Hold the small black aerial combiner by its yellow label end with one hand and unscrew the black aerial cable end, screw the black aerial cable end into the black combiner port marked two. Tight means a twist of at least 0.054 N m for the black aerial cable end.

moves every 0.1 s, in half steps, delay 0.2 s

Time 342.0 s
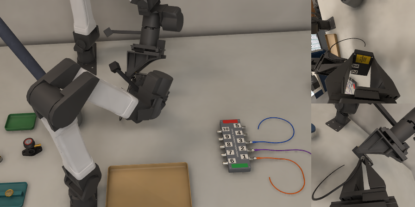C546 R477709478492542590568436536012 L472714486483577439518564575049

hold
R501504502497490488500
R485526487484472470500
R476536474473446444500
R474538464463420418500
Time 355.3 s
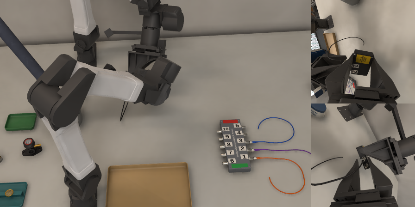C546 R477709477488551585544426550028 L473715486485578439519562576049

R506498508510516517497
R503502507
R503508505
R500512504501502502500
hold
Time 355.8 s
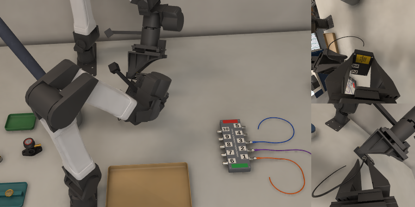C546 R477709478494542591569436534022 L473715486485578439519562576049

hold
R498512501498500501497
hold
hold
hold
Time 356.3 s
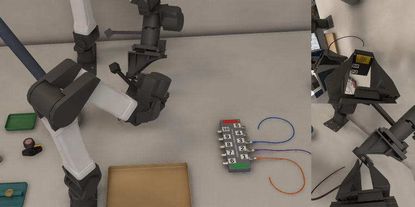C546 R478709478494540591569435533019 L473715486485578439519562576049

hold
R496510500496500502497
hold
R496510500496500502497
hold
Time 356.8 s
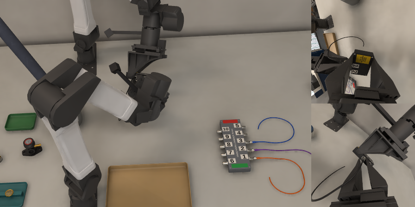C546 R478710478494541591569436533016 L473715486485578439519562576049

R496510500498500501497
hold
R496510500498500501497
hold
hold
